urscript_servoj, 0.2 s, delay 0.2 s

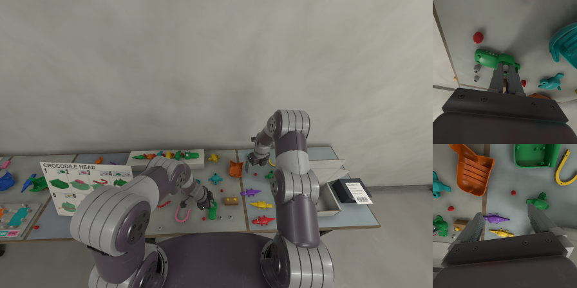R joints 6 67 -13 99 -1 27 153, 512 -235 123, 1 0 -100, 37 -93 1, 94. L joints -20 23 86 58 -100 -17 40, 353 16 40, 6 -32 -94, 99 15 1, 13. Torso joints 803. Base. Head -2 49. Camera 21 -4 895, 65 -2 -76, -4 -100 0
servoj([0.0983, 1.1706, -0.2259, 1.7226, -0.0092, 0.4630, 2.6778]) # right
rq_move(0) # right
servoj([-0.3460, 0.3994, 1.5035, 1.0112, -1.7426, -0.2928, 0.7026]) # left
rq_move(220) # left
set_torso([0.803])
set_base([0.000, 0.000, 0.0000])
set_head([-0.0385, 0.8585])

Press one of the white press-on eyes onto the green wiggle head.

servoj([0.0983, 1.1714, -0.2255, 1.7221, -0.0093, 0.4624, 2.6778]) # right
servoj([-0.3469, 0.3967, 1.5054, 1.0128, -1.7413, -0.2913, 0.7014]) # left
rq_move(171) # left
